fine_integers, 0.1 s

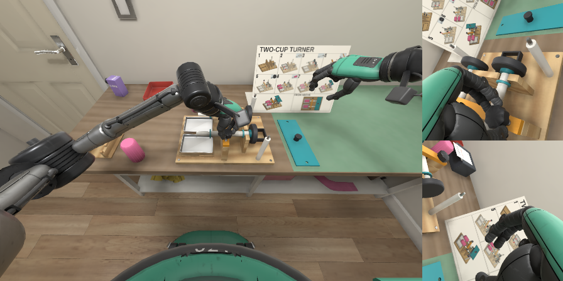R 522 -352 243, 41 -6 -91, 68 69 25, 41, tips 15 19 124, 24 75 126, 6 75 126, -10 40 66, -22 39 60. L 421 -52 161, 0 0 -100, -70 71 0, 24, tips 16 -26 124, 24 -65 125, 6 -65 125, -10 -43 56, -22 -41 51. Base. Head 0 46. Camera 123 0 495, 62 0 -78, 0 -100 0
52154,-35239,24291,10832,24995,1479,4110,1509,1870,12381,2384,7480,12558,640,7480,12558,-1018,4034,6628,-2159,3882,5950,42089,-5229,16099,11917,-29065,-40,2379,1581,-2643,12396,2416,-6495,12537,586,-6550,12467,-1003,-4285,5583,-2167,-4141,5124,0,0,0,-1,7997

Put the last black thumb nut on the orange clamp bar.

52147,-35260,24290,10833,24994,1481,4101,1526,1878,12383,2409,7417,12479,643,7482,12575,-1021,4038,6625,-2133,3879,5958,42108,-5140,15065,11921,-29069,-42,885,1716,-3949,12085,2333,-5912,12396,637,-5932,12292,-1017,-4316,5560,-2110,-4101,5213,-3,-5,-1,4,7992
